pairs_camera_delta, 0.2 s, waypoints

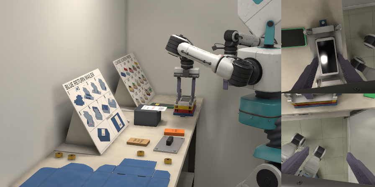R 462 -44 2078, -1 98 22, 43 -19 88, 110. L 239 27 2093, -2 98 22, 97 7 -22, 59. Base. Camera 561, 1 -97 -22

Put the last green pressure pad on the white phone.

R: position x=-9 y=+1 z=+12 rotation rx=-0.3 ry=+8.4 rz=+1.4 grip=-40 | L: position x=+1 y=-22 z=-19 rotation rx=+0.1 ry=+0.0 rz=+0.0 grip=+8
